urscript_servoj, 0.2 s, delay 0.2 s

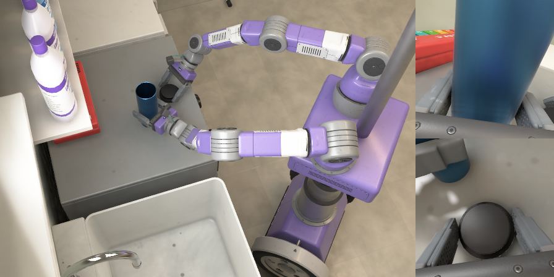R joints -12 87 -22 44 59 42 84, 670 53 872, 29 60 -75, 90 -43 0, 76. L joints 28 77 17 80 142 52 -20, 701 181 918, 97 -22 -11, -22 -98 0, 76. Torso joints 309. Camera 58 1038 2525, 21 -45 -87, -90 -44 2
servoj([-0.2075, 1.5177, -0.3886, 0.7699, 1.0309, 0.7295, 1.4629]) # right
rq_move(48) # right
servoj([0.4939, 1.3463, 0.2990, 1.4041, 2.4830, 0.9036, -0.3459]) # left
rq_move(49) # left
set_torso([0.309])

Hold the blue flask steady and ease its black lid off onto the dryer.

servoj([-0.2046, 1.5234, -0.3862, 0.7666, 1.0318, 0.7254, 1.4596]) # right
rq_move(74) # right
servoj([0.4939, 1.3413, 0.3004, 1.4083, 2.4838, 0.9024, -0.3443]) # left
rq_move(76) # left
